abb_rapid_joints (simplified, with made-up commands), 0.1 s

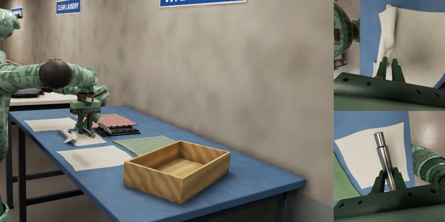R joints 130 68 -120 129 -114 97 -63, 397 -300 119, 0 0 -100, -100 -1 0, 23. L joints 86 1 -82 55 150 -135 16, 474 4 39, -54 0 -84, 84 -1 -54, 14. Torso joints 259. Base. Camera -99 -1630 496, 54 82 -20, 84 -54 6
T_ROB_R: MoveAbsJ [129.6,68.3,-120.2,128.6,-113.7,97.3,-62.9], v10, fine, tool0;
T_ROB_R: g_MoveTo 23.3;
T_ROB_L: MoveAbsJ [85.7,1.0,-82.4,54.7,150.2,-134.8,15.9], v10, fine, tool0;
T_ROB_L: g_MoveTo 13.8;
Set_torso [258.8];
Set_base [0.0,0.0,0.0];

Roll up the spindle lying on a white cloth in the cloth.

T_ROB_R: MoveAbsJ [129.8,68.3,-120.1,128.7,-113.6,97.6,-62.9], v10, fine, tool0;
T_ROB_R: g_MoveTo 13.3;
T_ROB_L: MoveAbsJ [85.9,4.1,-81.1,63.4,144.2,-130.6,17.7], v400, fine, tool0;
